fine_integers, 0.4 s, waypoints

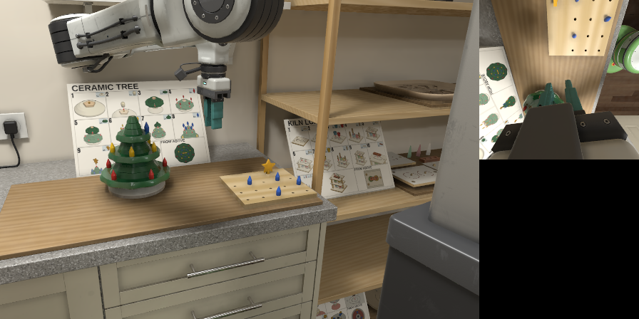R 723 -175 199, 0 0 -100, -100 -2 0, 25. Base. Camera -157 291 450, 80 -50 -34, -52 -85 2
72344,-17505,19938,-22447,21952,-19,2510,0,0,0

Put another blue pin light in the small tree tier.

64816,-29123,13983,-23507,20893,33,2510,18,8,-2
